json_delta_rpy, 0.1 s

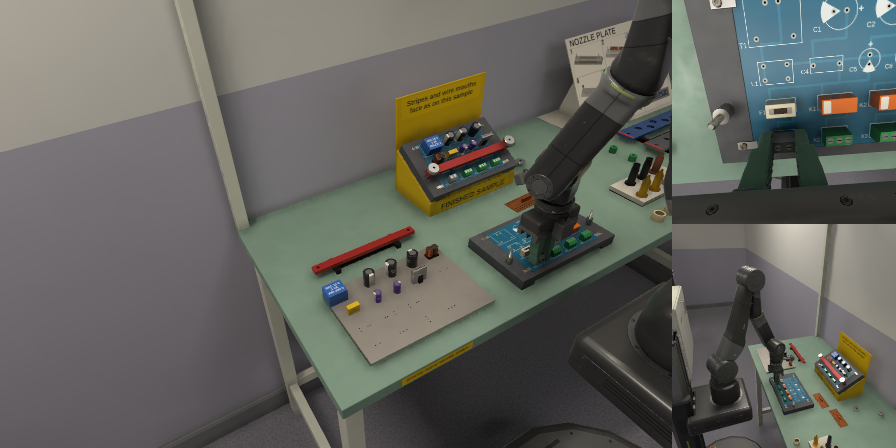R 340 23 33, 0 0 -100, -1 -100 0, 19. Base. Camera -99 684 693, 72 -33 -61, -48 -88 -8

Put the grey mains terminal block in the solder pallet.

{"arm": {"position": {"x": -0.4, "y": 0.0, "z": -1.7}, "grip": 0.00}}
